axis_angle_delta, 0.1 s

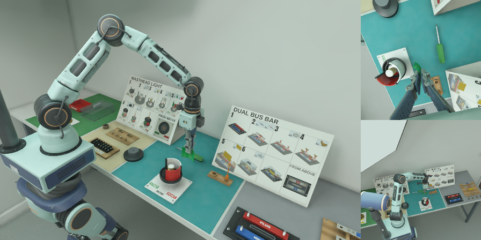R 342 -408 133, 0 -1 -100, 100 -8 0, 4. Base. Camera -367 -749 712, 76 42 -49, 51 -86 4

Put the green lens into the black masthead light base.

position: -1.5 0.7 3.3; rotation: 0.06 0.04 1.00 7.0; gripper: 0.0
base: 0.0 0.0 0.0
